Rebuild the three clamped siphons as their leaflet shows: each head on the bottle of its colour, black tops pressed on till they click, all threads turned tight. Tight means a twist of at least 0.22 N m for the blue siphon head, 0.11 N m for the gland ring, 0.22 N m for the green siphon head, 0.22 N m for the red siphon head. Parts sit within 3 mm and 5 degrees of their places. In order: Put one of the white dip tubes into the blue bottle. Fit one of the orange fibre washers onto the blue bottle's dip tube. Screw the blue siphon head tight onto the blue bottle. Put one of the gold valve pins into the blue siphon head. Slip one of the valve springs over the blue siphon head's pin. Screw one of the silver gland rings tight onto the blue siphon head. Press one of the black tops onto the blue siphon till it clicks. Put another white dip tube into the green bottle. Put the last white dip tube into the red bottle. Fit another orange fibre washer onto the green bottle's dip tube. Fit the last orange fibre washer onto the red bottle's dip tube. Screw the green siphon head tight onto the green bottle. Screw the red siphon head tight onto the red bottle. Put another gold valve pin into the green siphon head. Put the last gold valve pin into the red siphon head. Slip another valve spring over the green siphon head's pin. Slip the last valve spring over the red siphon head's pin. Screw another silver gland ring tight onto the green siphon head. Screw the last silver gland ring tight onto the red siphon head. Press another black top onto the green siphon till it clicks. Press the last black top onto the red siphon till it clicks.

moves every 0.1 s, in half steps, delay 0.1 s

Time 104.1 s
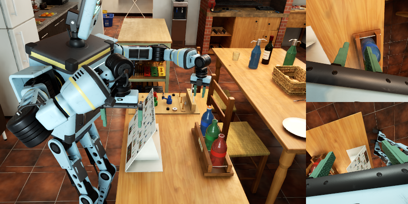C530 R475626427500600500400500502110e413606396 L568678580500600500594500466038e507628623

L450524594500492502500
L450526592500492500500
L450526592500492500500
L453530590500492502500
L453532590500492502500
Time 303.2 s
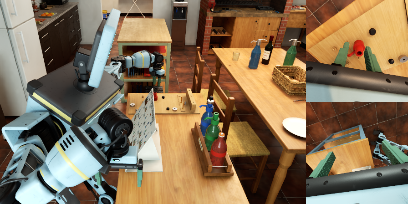C530 R477648382500600500400500502110e419628346 L503711674500600499582500443036e444650626

L498522506
hold
hold
hold
L499486486500498500500
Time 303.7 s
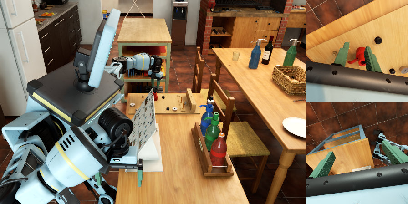C530 R477648382500600500400500502110e419628346 L502714676500600500584500445036e445651626

L497474468
L494480445500496500500
L495496433500494500500
L496512446500494500500e468512497
L499520468
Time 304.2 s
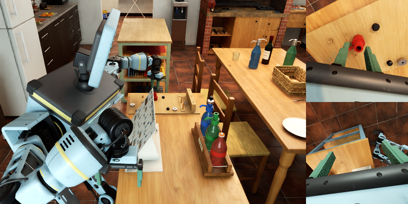C530 R477648382500600500400500502110e419628346 L502711664500600501585501448036e436650626

L499516486
L500506496498500500500
hold
hold
L502516500
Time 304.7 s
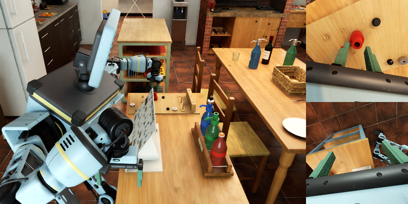C530 R477648382500600500400500502110e419628346 L502714661500600500586500449036e434652626

L502530500
L502532500
L500524502
L500520502
L500518500
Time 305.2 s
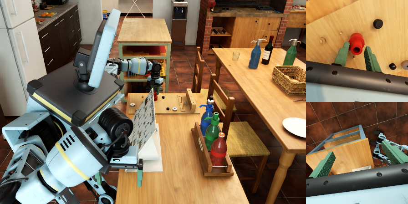C530 R477648382500600500400500502110e419628346 L502720661500600500586500449036e435653626

hold
hold
L500500500500500500464
hold
hold
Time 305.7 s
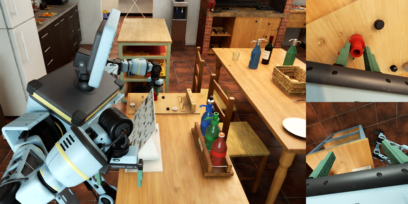C530 R477648382500600500400500502110e419628346 L502722661500600500586500449026e436653626

hold
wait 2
L503474490
L510446479500502500500
L519430457500508500500
L529430438500510500500e504490502
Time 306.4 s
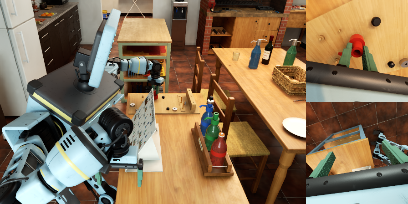C530 R477648382500600500400500502110e419628346 L503717659500600500586500448024e435652626

L536434427500512500500e508496501
L540440421500512500500
L539446419500512502500
L543444415498512500500
L543450415498512500500
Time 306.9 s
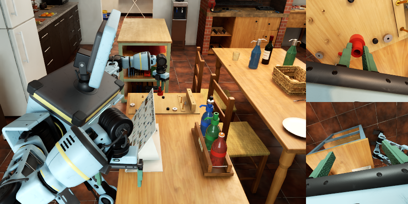C530 R477648382500600500400500502110e419628346 L513699640500600501580500439024e438649626

L543452413500512500500
L543454411500512502500
L543456411500512500500e562496497
L543458413498512500500e567498493
L545460413498512500500
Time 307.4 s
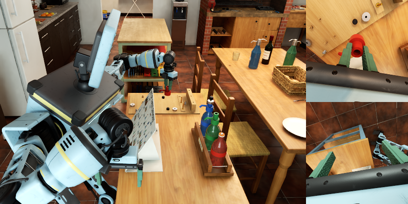C530 R477648382500600500400500502110e419628346 L525686616500600501572501431024e451646626

L543462411500514500500
L545460409500514500500
L545462409500512500500
L545464409500512500500
L545466409500512500500
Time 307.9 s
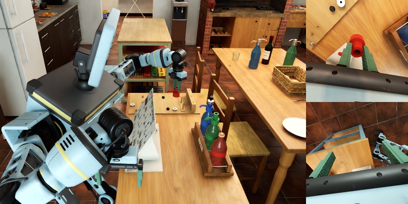C530 R477648382500600500400500502110e419627346 L538675592500600500563500423024e471643622

L545468411500512500500
L545468409500512500500
L545470409500512500500
L547470407498512498500e573476444
L548472405498512498500e569474437
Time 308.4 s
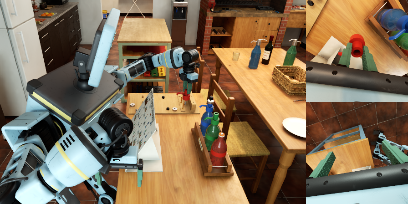C530 R477648382500600500400500502110e419627346 L550666567499600501554501416024e493638609

L547472407500512500500e568474431
L547476407500512500500e566478425
L548476405500512498500e558476422
Re498498500 L546478405500512498500e549464418
L548482405500512500500e543462411
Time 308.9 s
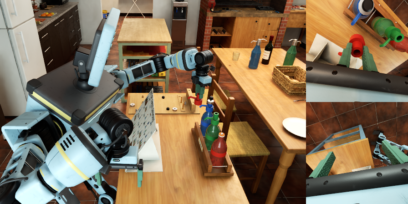C530 R477648382500600500400500502110e419627346 L564659541500600500544500410024e511631590

L548486405500512500500
L548490405500512498500
L550492404498512498500
L550502404500512498500
L547512407500512498500
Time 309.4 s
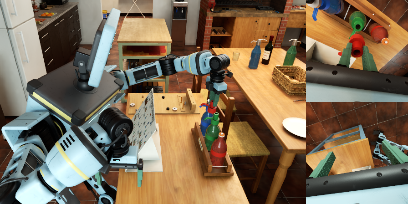C530 R477648382500600500400500502110e419627346 L577656515499600500534500406024e522624562

L545530415500512498500
L538546429500510498500
L523548458500506498500
L511540485
L504522500
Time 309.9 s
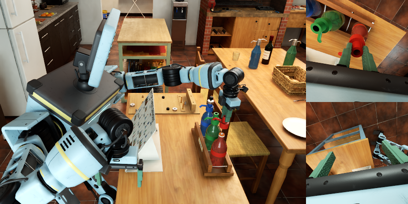C530 R477648382500600500400500502110e419627346 L587664495500600500525500403024e524627536

hold
L500500500
hold
hold
L496502498
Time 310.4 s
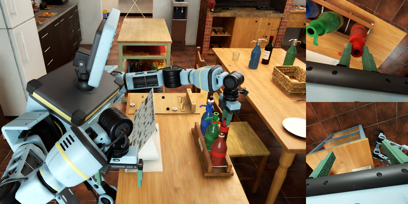C530 R477648382500600500400500502110e419627346 L588667495500600500525500403024e525628536

L494504494
L495504492
L495502492
L495502492
L495504492e498496502
